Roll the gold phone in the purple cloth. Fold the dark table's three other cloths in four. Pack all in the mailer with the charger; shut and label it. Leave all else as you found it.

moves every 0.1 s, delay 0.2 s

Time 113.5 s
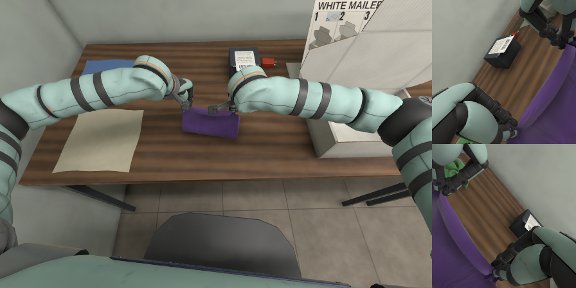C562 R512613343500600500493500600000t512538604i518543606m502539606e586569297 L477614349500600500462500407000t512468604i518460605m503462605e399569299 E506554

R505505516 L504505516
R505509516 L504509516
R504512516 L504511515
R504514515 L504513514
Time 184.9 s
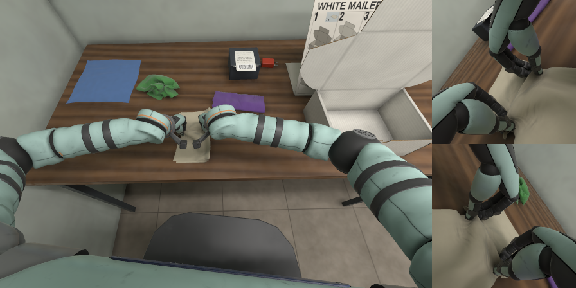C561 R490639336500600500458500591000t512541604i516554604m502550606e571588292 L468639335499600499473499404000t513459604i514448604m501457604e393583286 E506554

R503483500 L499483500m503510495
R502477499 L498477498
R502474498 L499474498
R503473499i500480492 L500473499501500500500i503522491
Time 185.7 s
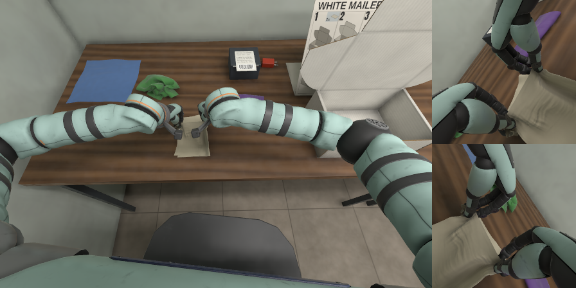C562 R491623336500600500458501591000t513543603i517553604m502545604e574581295 L468623334500600500473500404000t516458604i517447605m502462603e391574289 E506554

R514473496500501500500e513484504 L513472496
R516479495 L516479495
R517486494500501500500 L517487494
R518493493 L516493494500501500500
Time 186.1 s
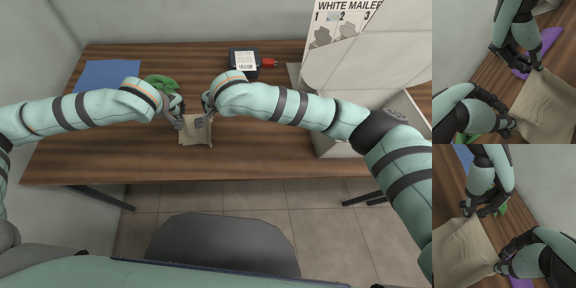C562 R496611335500600500459500591000t513543603i517553604m502545604e579575297 L472611333500600500472500404000t516458604i517447605m504467599e394570294 E506554

R518497493 L516496494
R518498494 L517498493
R518498493500501499500 L518498493
R519498492 L519499493
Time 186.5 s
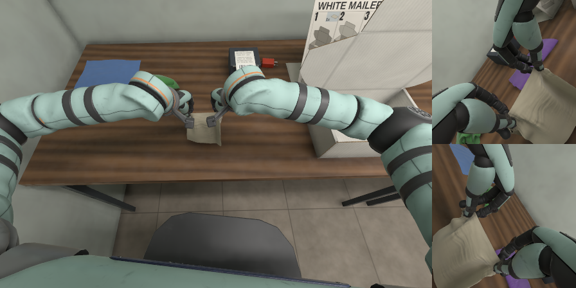C562 R503609333500600500460500592000t513543603i517554604m502545604e586574295 L479609331500600500472500404000t516458604i517447605m504467599e400571298 E506554

R520498492 L519499492500501500500
R521499491 L520498491
R522499490500501500500 L521498491
R522499490 L522498491
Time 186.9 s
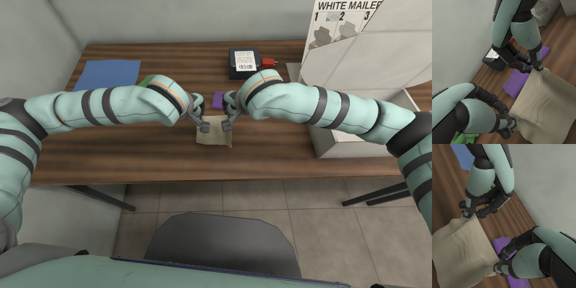C562 R511609330500600500461500592000t513543603i517554604m502545604e594574291 L487609328500600500471500404000t516458604i517447605m504467599e408573302 E506554

R523499490 L522499490
R524498490 L523499489500501500500
R524498489 L524498489
R525499489 L524498489
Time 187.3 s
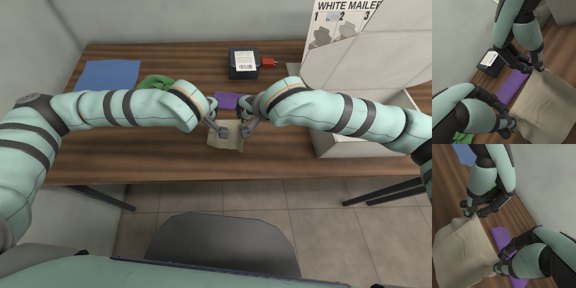C562 R521609326500600500461500592000t513543603i517554604m502545604e604573285 L497609325500600500470500404000t516458604i517447605m504467599e418575306 E506554

R526499488499501500500 L525499488
R527498487 L526499487
R527499487 L527499486500501500500
R528499487500501500500 L528498486
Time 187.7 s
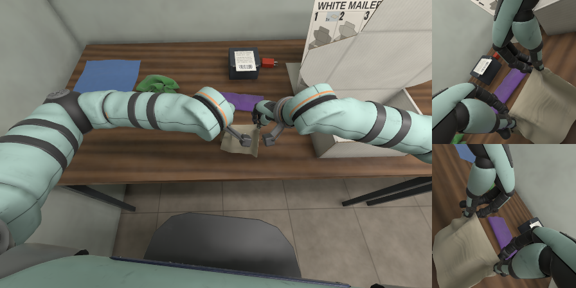C562 R532609321500600499462500592000t513543603i517554604m502545604e614570276 L508609320500600500470500405000t516458604i517447605m504467599e430576309 E506554

R529498487 L528498486
R529498486 L529498486
R529499486 L528499486
R526499488500501499500 L525499487
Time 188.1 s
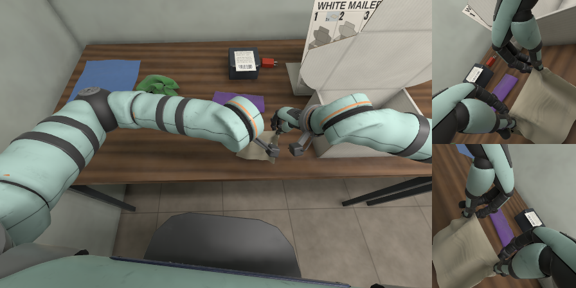C562 R545608315500600500463500593000t513543603i517554604m502545604e624565264 L521609315499600500469500405000t516458604i517447605m504467599e444576310 E506554

R521498490 L521499489500501499500
R515498493 L514498492
R508498495 L508498495
R503499497 L503499497
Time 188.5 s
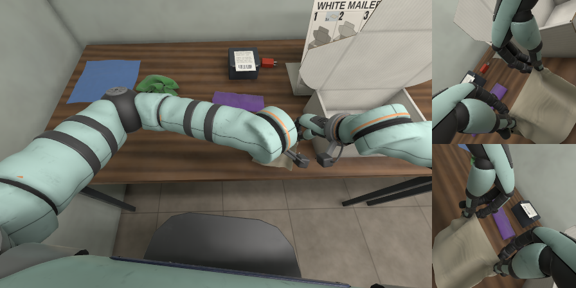C561 R555608311500600500463500593000t513543603i517554604m502545604e630558254 L531609310500600500468499405000t516458604i517447605m504467599e454575310 E506554

hold
hold
hold
hold
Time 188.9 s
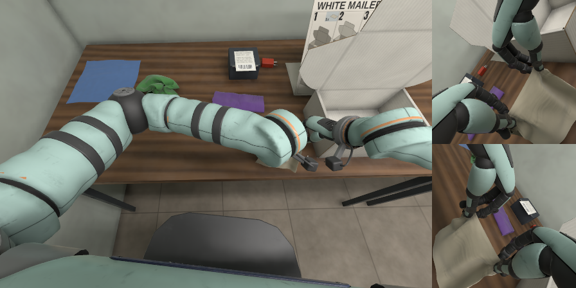C562 R557608310500600500463500593000t513543603i517554604m502545604e630557253 L533609309500600500468500405000t516458604i517447605m504467599e455575309 E506554

hold
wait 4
R498500502 L498500501
R497501505 L498502504
R496504509 L499504508
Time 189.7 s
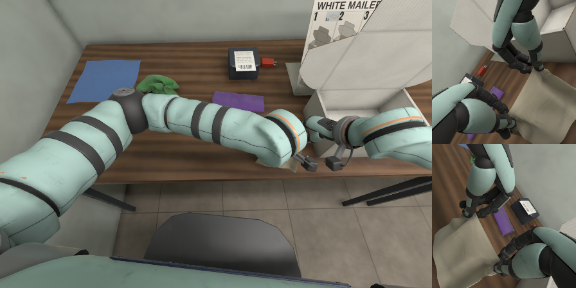C561 R557609310500600500463501593000t513543603i517554604m502545604e630558253 L533609309500600500468500405000t516458604i517447605m504467599e455575309 E506554

R496506513 L499506512
R496508514 L499507513
R496509514 L498509514501500500500
R498510514 L498510513
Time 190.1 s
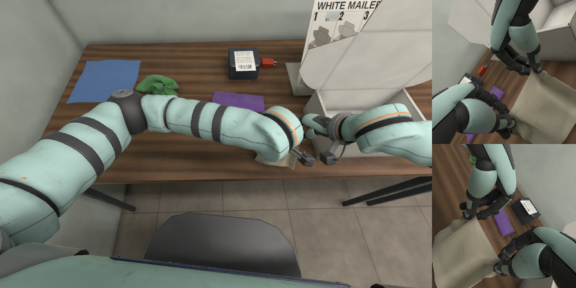C561 R556611315500600499463501593000t513543603i517553604m502545604e628562257 L533611314500600499468499405000t516458604i517447605m504467599e453577309 E506554

R499511513 L499511513
R499511513 L499511513
R499512513 L498512513
R499512513 L498512513
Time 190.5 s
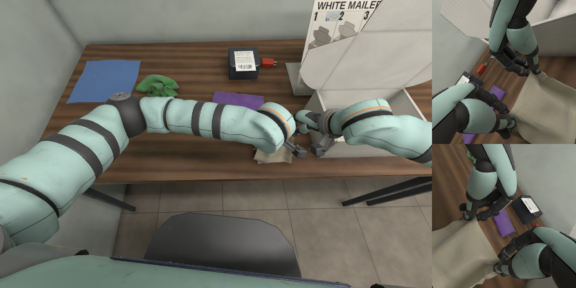C562 R555617321500600499463501593000t513543603i517553604m502545604e626567260 L533617320500600500468500405000t516458604i517447605m504467599e451579308 E506554

R499512513 L499512513
R499511513 L499511513
R498511513 L498511513
R498511513 L498511513
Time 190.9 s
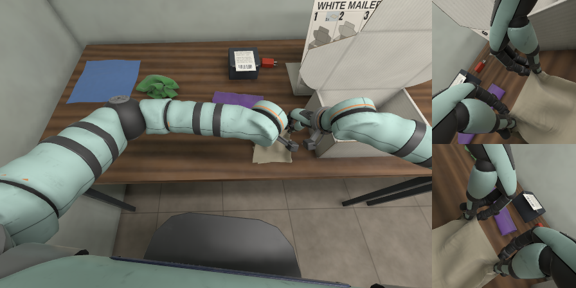C562 R555624328500600499463501593000t513543603i517553604m502545604e623571262 L533623327500600500468500405000t516458604i517447605m504467599e450580308 E506554

R499510513 L499511513
R499510513 L499511513
R499511513 L499510513
R499511514 L499510513e502498501
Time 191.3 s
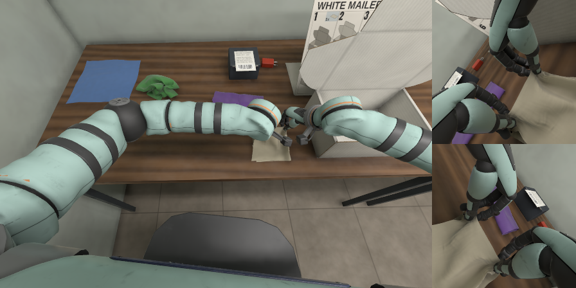C562 R555629334500600499463501593000t513543603i517553604m502545604e620575265 L533629334500600500468500405000t516458604i517447605m504467599e450581307 E506554

R499510514 L498510514
R499509513 L498509514
R498508512 L499508512
R499505509 L499505509
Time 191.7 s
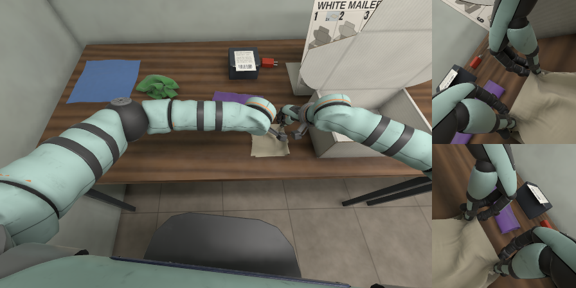C562 R555634340500600499463501593000t513543603i517553604m502545604e616578268 L532634339500600500468500405000t516458604i517447605m504467599e451581307 E506554

R499502506 L498503506
hold
R499499500
hold
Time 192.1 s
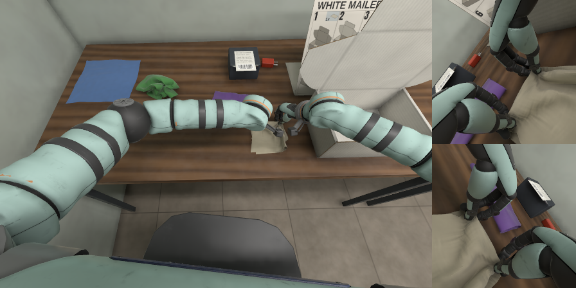C562 R555637344500600500463501593000t513543603i517553604m502545604e614579270 L532637343500600500468500405000t516458604i517447605m504467599e452581307 E506554

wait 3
R498498499
L498499499
hold
hold
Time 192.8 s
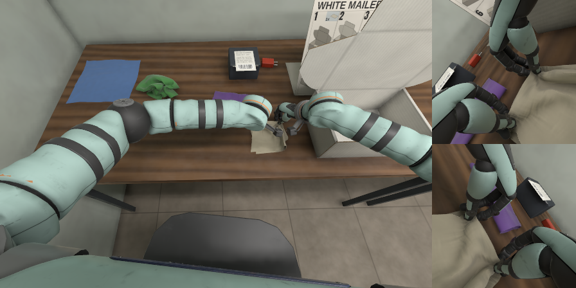C562 R555637344500600500463501593000t513543603i517553604m502545604e614579270 L532637343500600500468500405000t516458604i517447605m504467599e452581307 E506554

hold
R499498501t504526484i500482493m502493496 L499498501t501471483i500521491m500498501
R499498503t501508495i500490497m501501499 L499498503t499490494i500512496m499490504
R499498504t499486500i500501500m501509500 L499498504t497513500i501500499m499480505
R499498504t499481501i499504501m500512501 L499498504t496520501i500496500m500478505
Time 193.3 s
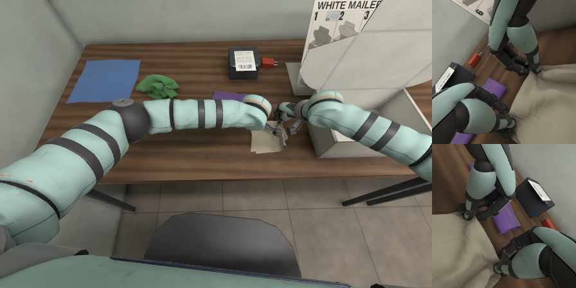C562 R555636345500600500463501593000t514543603i519553604m504545604e613579271 L532637344500600500468500405000t517458604i518447605m504465600e452581307 E506554

R499498503t498476501i499505501m500513502 L499498504t496523500i500494501m500479504
R499498503t499484501m500507501 L499498503t498516500i500495501m500490501
R499498504t500493500 L499498503t499507500m500497500
R499498504t500499500 L498498504t500501500
